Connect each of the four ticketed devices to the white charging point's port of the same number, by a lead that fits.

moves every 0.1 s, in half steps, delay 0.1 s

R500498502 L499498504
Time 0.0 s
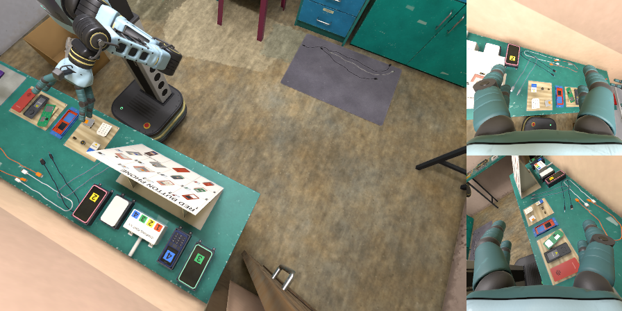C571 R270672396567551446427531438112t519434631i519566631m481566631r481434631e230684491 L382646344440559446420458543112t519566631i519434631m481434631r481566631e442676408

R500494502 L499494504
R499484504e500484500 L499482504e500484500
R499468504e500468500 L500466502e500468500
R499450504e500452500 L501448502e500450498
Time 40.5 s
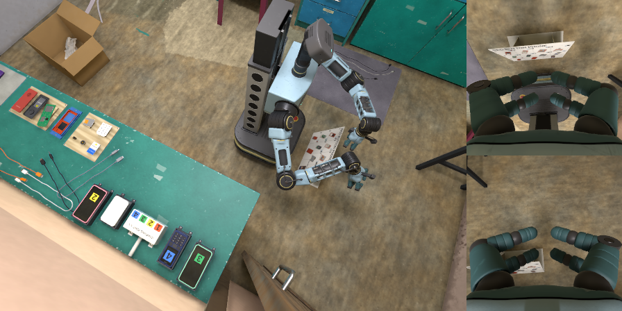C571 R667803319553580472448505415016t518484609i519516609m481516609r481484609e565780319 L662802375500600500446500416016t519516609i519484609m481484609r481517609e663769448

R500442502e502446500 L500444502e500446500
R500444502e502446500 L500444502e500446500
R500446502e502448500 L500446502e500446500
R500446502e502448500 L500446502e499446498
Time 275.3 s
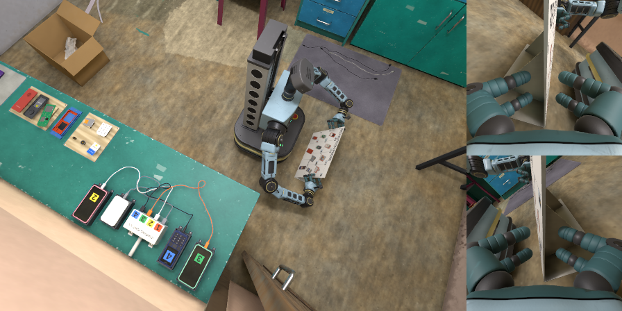C571 R641897352544529585570549448034t519475610i519525610m481525610r481475610e553844327 L683896433455528415417451528034t519525610i519475610m481475610r481525609e651848518

R502522533e503508505 L472522479e495508497
R500516525 L481516485
L490508491
hold
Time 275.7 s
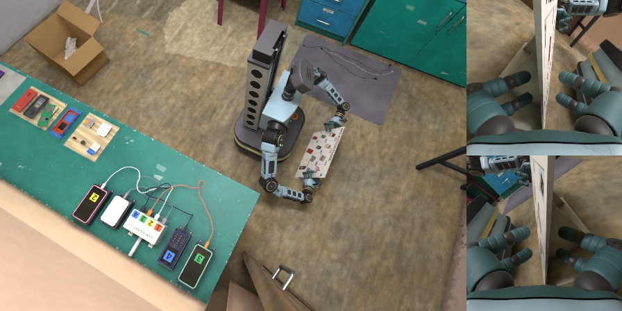C571 R642900358544529585570549448034t519475610i519525610m481525610r481475610e554846328 L679900429455528415417451528034t519525610i519475610m481475610r481525609e650850518

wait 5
R502500500 L502500500
hold
hold
R500498500
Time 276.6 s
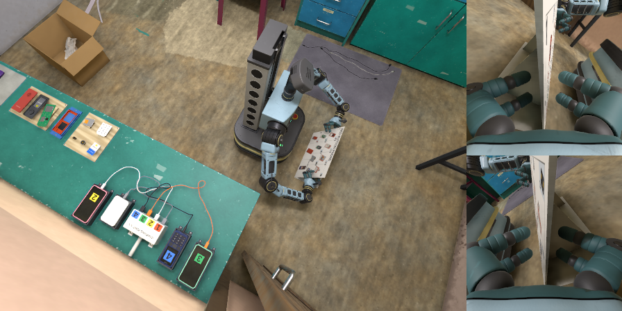C571 R642901358544529585570549448034t519475610i519525610m481525610r481475610e554846328 L679900429455528415417451528034t519525610i519475610m481475610r481525609e650850517

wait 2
Rt500504499i500496499m500496499r500504499 Lt500496499i500504499m500504499r500495499
hold
Rt500504499i500496499m500496499r500504499 Lt500496500r500495500
Rt500505500i500495500m500495500r500505500 Lt500495500i500505500m500505500r500495500
Rt500505500i500495500m500495500r500505500 Lt500495500i500505500m500505500r500495500
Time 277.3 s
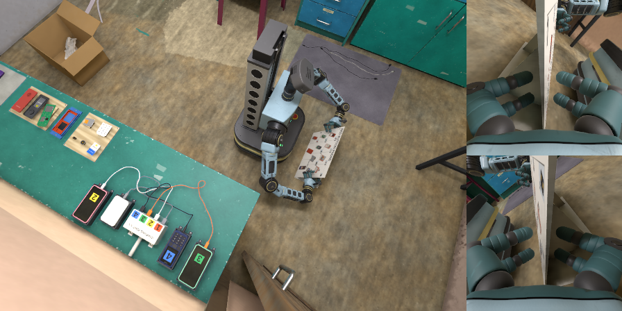C571 R642900358544529585570549448028t519479609i519522609m481522609r481478609e554846328 L679900429455528415417451528027t519522609i519478609m481478609r481521609e650850517

Rt500505500i500495500m500495500r500505500 Lt500495500i500505500m500505500r500495500
Rt500505500i500495500m500495500r500505500 Lt500495500i500505500m500505500r500495500
Rt500505500i500495500m500495500r500505500 Lt500495500i500505500m500505500r500495500
Rt500505500i500495500m500495500r500505500 Lt500495500i500505500m500505500r500495500
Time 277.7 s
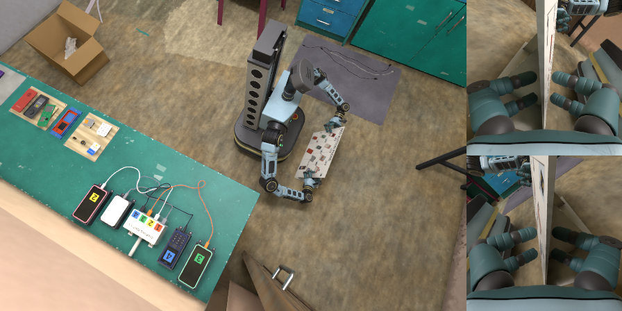C571 R642900358544529585570549448017t519484609i519517609m481517609r481483609e554846328 L679900429455528415417451528016t519516609i519484609m481483609r481516609e650850517

Rt500505500i500495500m500495500r500505500 Lt500495500i500505500m500505500r500495500
Rt500505500i500495500m500495500r500505500 Lt500495500i500505500m500505500r500495500
Rt500505500i500495500m500495500r500505500 Lt500500499i500505500m500505500r500495500
Rt500499500i500495500m500495500r500505500 Lt500501500i500505500m500505500r500495500
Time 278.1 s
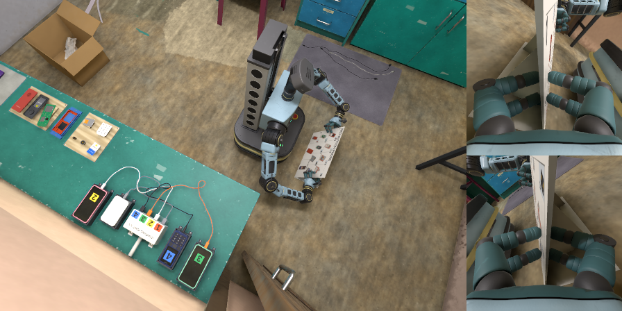C571 R642900358544529585570549448005t519490609i519511609m481511609r481489609e554846328 L679900429455528415417451528005t519510609i519489609m481489609r481510609e650850517

Ri500495500m500495500r500505500 Li500505500m500505500r500499500
Rt500501499i500500499m500499499r500500499 Lt500499500i500501499m500501499r500498499
Rt500505498i500496497m500496497r500504497 Lt500496498i500504496m500505496r500494496
Rt500508495i500493493m500492493r500508493 Lt500493495i500508492m500508492r500490492
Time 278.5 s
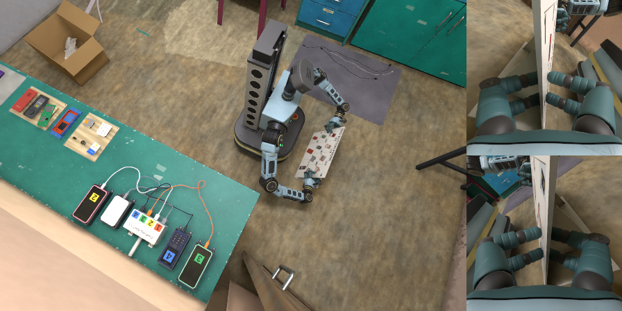C571 R642900358544529585570549448001t519490609i519508609m481508610r481492609e554846328 L679900429455528415417451528001t519511609i519493609m481492609r481509610e650850517

Rt500508495i500490492m500490491r500510492 Lt500493495i500509492m500510492r500489491
R500498500 L500496502t500495496r500490492
R498494500r500508494 L500492502i500508494m500509493
R498488500 L501486502
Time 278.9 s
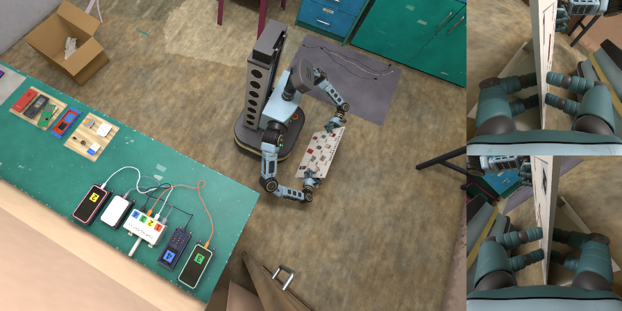C571 R642900358544529585570548448000t519493608i519507608m481507608r481494608e554846328 L679900429455528415417451528000t519508607i519494608m481493608r481507608e650850517

R499480498 L501480502
R499474498 L501474502t500496497
R499472498 L500472502
R499472498 L501472502
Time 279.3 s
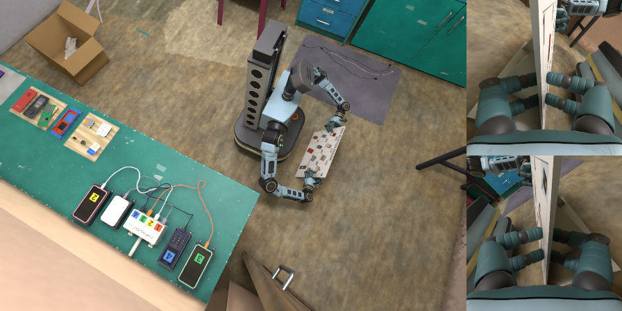C571 R642898358544529585570548448000t519493608i519507608m481507608r481494608e553845327 L679897429455528415417451528000t519508607i519494608m481493608r481507608e650849518

R500478498 L502478500
R499484498 L502484500
hold
hold
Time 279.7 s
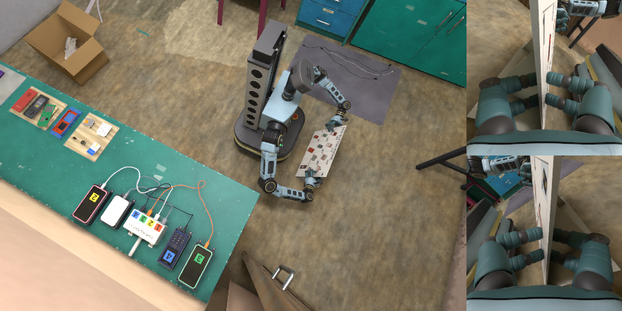C571 R642895358544529585570548448000t519493608i519507608m481507608r481494608e552843326 L679894429455528415417451528000t519508607i519494608m481493608r481507608e650848520

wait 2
R500496498 L501496502
R500490498e502492499 L501490502e501490502
R500480498e502482499 L501480502e501480502
R499470498e500470500 L500470502e500470502
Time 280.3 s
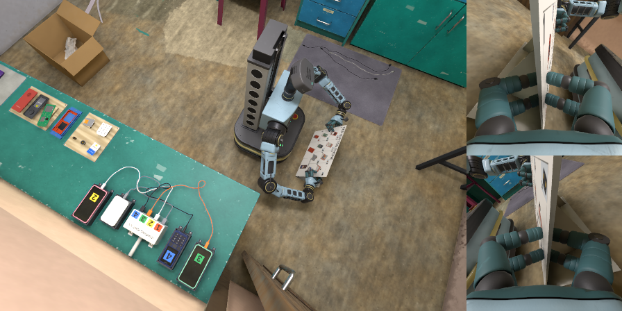C571 R642894358544529585570548448000t519493608i519507608m481507608r481494608e552843326 L679893429455528415417451528000t519508607i519494608m481493608r481507608e650848520

R498460500e500462500 L500460502e500460500
R498450500e500452500 L500452502e500452502
R498442500e499446498 L501442502e500446502
R499432498e497440497 L501432502e501442506
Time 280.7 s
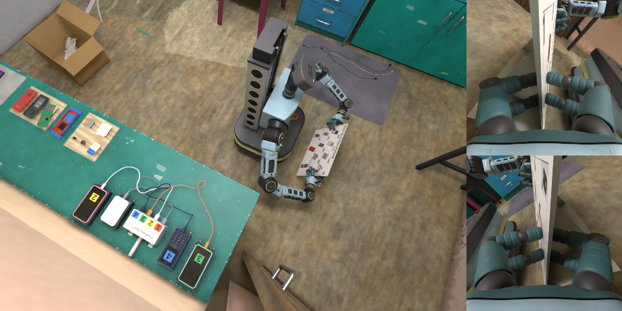C571 R642887358544529585570548448000t519493608i519507608m481507608r481494608e551837326 L679887429455528415417451528000t519508607i519494608m481493608r481507608e650842520

R500436498e499442498 L501434502e501442504
R500440498e500444498 L500440502e500444502
R499442498e500444498 L500442502e500444502
R499444498t500506495r500507495e500446500 L500444502e500446500
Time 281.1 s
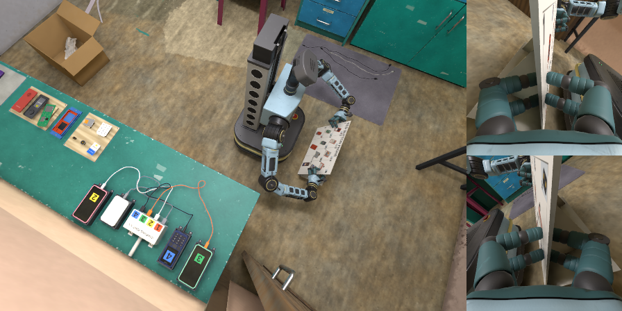C571 R642877358544529585570548448000t519493608i519507608m481507608r481494608e551828326 L679877429455528415417451528000t519508607i519494608m481493608r481507608e650833521

R499442498e500444500 L501442502e500446500
R498442500e500444500 L501442502e500444500
R498444500e500444500 L501444502e500444500
R499442498e500444500 L500442502e500444500
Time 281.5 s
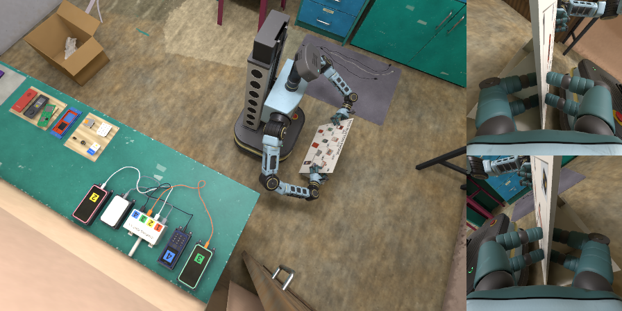C571 R642868358544529585570548448000t519493608i519507608m481507608r481494608e551819326 L679868429455528415417451528000t519508607i519494608m481493608r481507608e650824521

R499444498e500444500 L500444502e500444500
R499440498e500444500 L500442502e500444500
R499442498e500444500 L500444502e500444500
R499444498e500444500 L500444502e500444500
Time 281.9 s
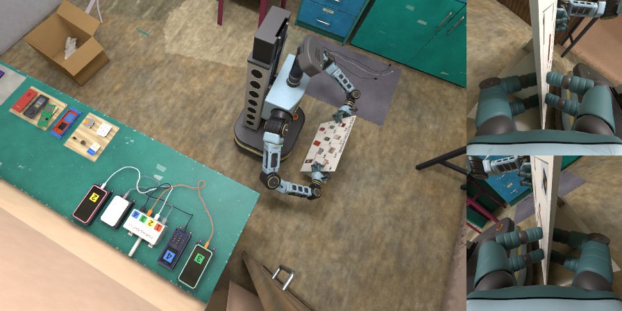C571 R642859358544529585570548448000t519493608i519507608m481507608r481494608e551810326 L679859429455528415417451528000t519508607i519494608m481493608r481507608e650815521

R498444500e500444500 L500442502e500444500
R498444500e500444500 L501444502e500444500
R498442500e500444500 L501442502e500444500
R499442498e500442498 L500442502e500444500
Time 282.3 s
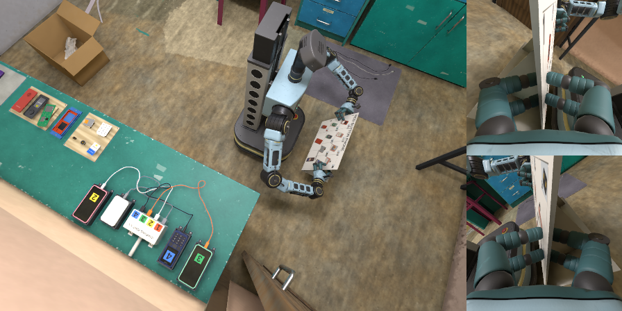C571 R642850358544529585570548448000t519493608i519507608m481507608r481494608e551801326 L679850429455528415417451528000t519508607i519494608m481493608r481507608e650806521

R499444498e500444500 L500442502e500444500
R499444498e500444500 L500444502e500444500
R499444498e500446500 L500444502e500444500
R499444498e500446500 L501444502e500446498
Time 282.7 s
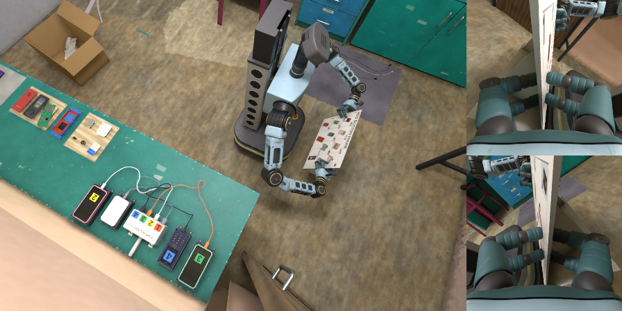C571 R642841358544529585570548448000t519493608i519507608m481507608r481494608e551792326 L679841429455528415417451528000t519508607i519494608m481493608r481507608e650797521

R498442500e500444500 L501444502e500446500
R498444500e500444500 L501444502e500446500
R496442499e500444500 L500442502e500444500
R499442498e500444500 L500442502e500442500
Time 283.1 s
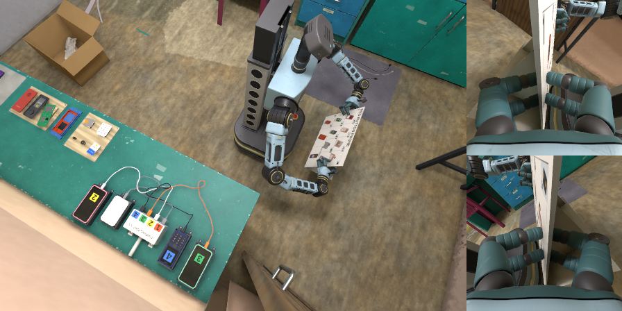C571 R642832358544529585570548448000t519493608i519507608m481507608r481494608e551783326 L679832429455528415417451528000t519508607i519494608m481493608r481507608e650788521

R499442498e500442500 L500442502e500442500
R499446498e502444500 L500446502e500444498
R499452498m500490492r500507496e503448503 L500452502e499448496
R498462500e503458503 L500462502t500496498i500508493m500509492e499458494
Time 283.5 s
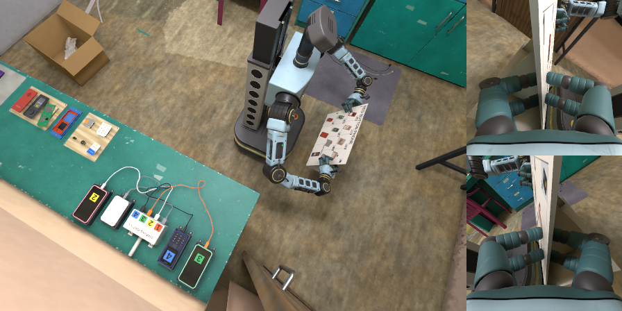C571 R642823358544529585570548448000t519493608i519507608m481507608r481494608e551774326 L679823429455528415417451528000t519508607i519494608m481493608r481507608e650779521

R498474500e503470503 L500474502e499470496
hold
L500492502
hold
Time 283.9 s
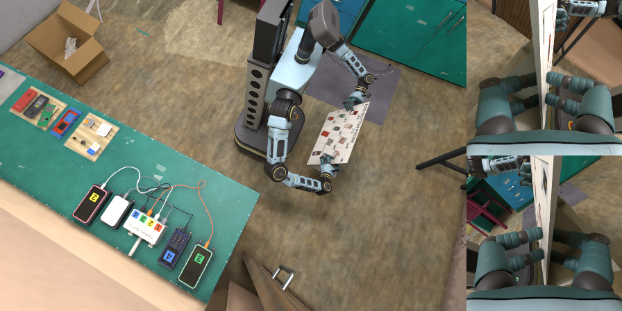C571 R642820358544529585570548448000t519493608i519507608m481507608r481494608e552768326 L679819429455528415417451528000t519508608i519494608m481493608r481507608e650773520

hold
R498494500 L500494502
R498490500 L500490502
R498482500e500486500 L500482502e502486500
R499474498e500476500 L500474502e500476500
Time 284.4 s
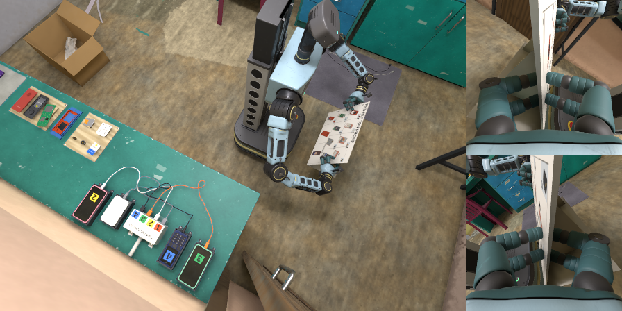C571 R642819358544529585570548448000t519493608i519507608m481507608r481494608e552768326 L679819429455528415417451528000t519508608i519494608m481493608r481507608e650773520

R499464498e502466500 L500466502e500466498
R498458500e502458500 L500458502e500458498
R498448500e500450500 L501450502e500450500
R498440500e499444498 L501440502e501444502
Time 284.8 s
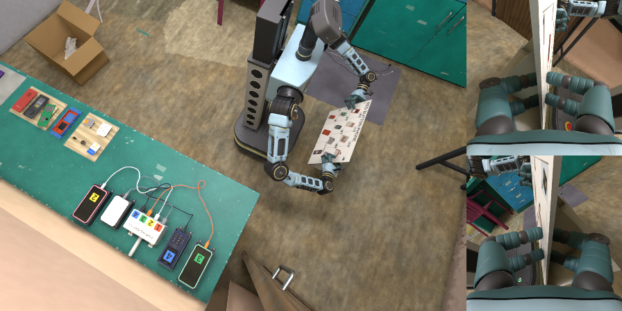C571 R642813358544529585570548448000t519493608i519507608m481507608r481494608e552763326 L679813429455528415417451528000t519508608i519494608m481493608r481507608e650768521

R498432500e497440497 L500432502e501442504
R499434498e499440498 L500434502e501440504
R499436498e499442498 L500436502e501442502
R498442500e500444500 L500442502e500444500
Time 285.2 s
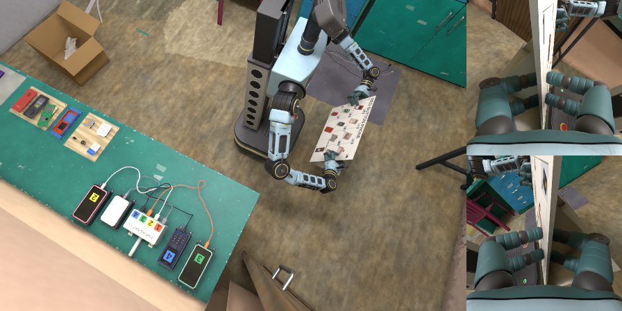C571 R642803358544529585570548448000t519493608i519507608m481507608r481494608e551754326 L679803429455528415417451528000t519508608i519494608m481493608r481507608e650759521

R498444500e500444500 L500442502e500444500
R498444500e500444500 L500442502e500444500
R498442500e500444500 L500442502e500444500
R499440498e500444500 L500442502e500444500
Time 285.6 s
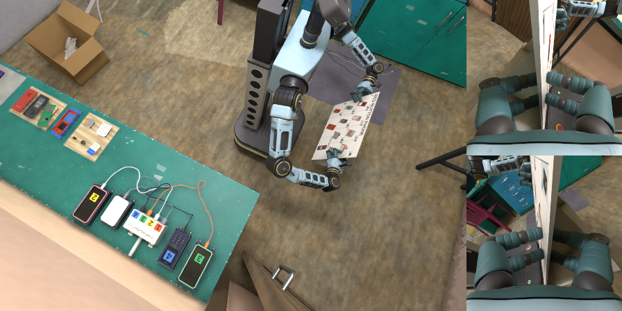C571 R642794358544529585570548448000t519493608i519507608m481507608r481494608e551745326 L679794429455528415417451528000t519508608i519494608m481493608r481507608e650750521

R498442500e500444500 L500444502e500444500
R496444499e502446500 L500446502e500446500
R496444499e500444500 L500442502e500446500
R496444499e500444500 L500442502e500444500
